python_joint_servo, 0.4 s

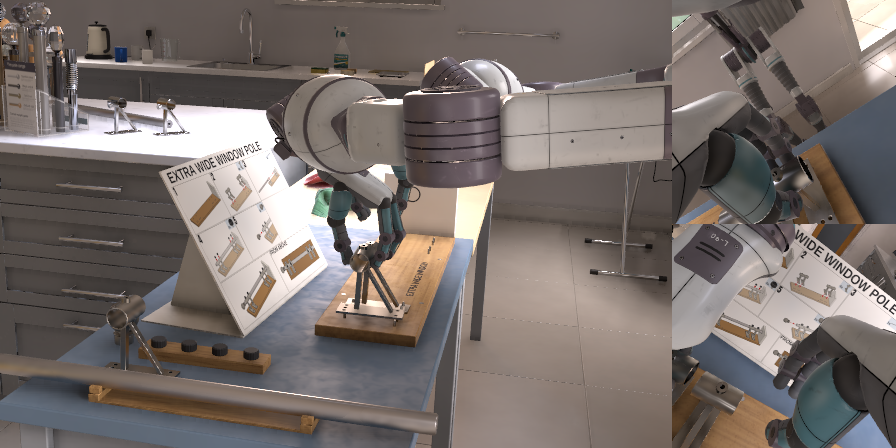R joints 98 44 -72 121 46 -89 72, 688 -83 168, -1 1 -100, 100 0 -1, 36, tips 21 30 153, 34 86 155, 9 86 154. L joints 112 24 -91 78 118 -107 -122, 686 57 125, -3 -1 -100, 100 1 -3, 27, tips 23 -34 153, 34 -82 155, 9 -81 154. Torso joints 435. Base. Camera 423 1382 533, 22 -94 -26, -97 -24 3
right.servo_j([1.716, 0.762, -1.262, 2.116, 0.800, -1.554, 1.252])
right.gripper.move(0.036)
right.move_thumb(0.021, 0.030, 0.153)
right.move_index(0.034, 0.086, 0.155)
right.move_middle(0.009, 0.086, 0.154)
left.servo_j([1.951, 0.422, -1.591, 1.364, 2.060, -1.866, -2.131])
left.gripper.move(0.027)
left.move_thumb(0.023, -0.034, 0.153)
left.move_index(0.034, -0.082, 0.155)
left.move_middle(0.009, -0.081, 0.154)
torso.move(0.435)
base.move(0.000, 0.000, 0.000)

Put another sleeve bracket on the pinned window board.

right.move_thumb(0.022, 0.030, 0.154)
right.move_index(0.033, 0.086, 0.155)
left.servo_j([1.993, 0.400, -1.672, 1.339, 2.109, -1.841, -2.167])
left.gripper.move(0.012)
left.move_thumb(0.025, -0.053, 0.148)
left.move_index(0.033, -0.072, 0.152)
left.move_middle(0.008, -0.072, 0.151)
